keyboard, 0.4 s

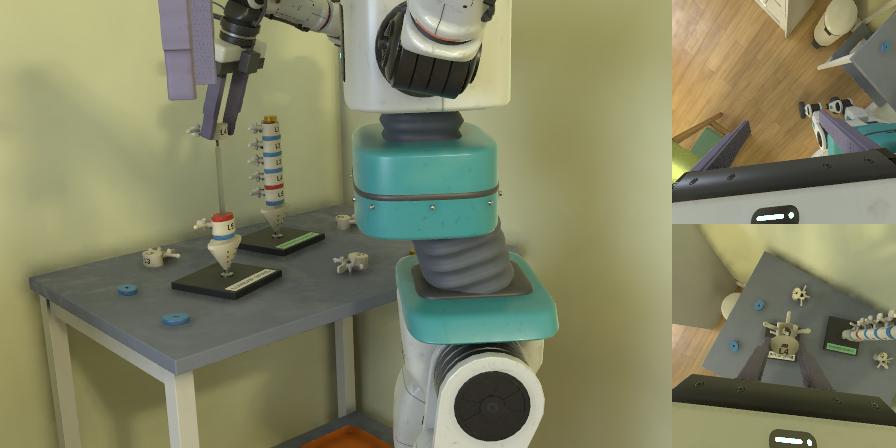R -223 232 1578, -29 94 16, 51 1 86, 48. L -140 76 853, 0 100 0, 0 0 100, 128. Base. Camera 1287, -1 26 97, 100 4 0

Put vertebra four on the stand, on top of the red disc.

R> f9 x9
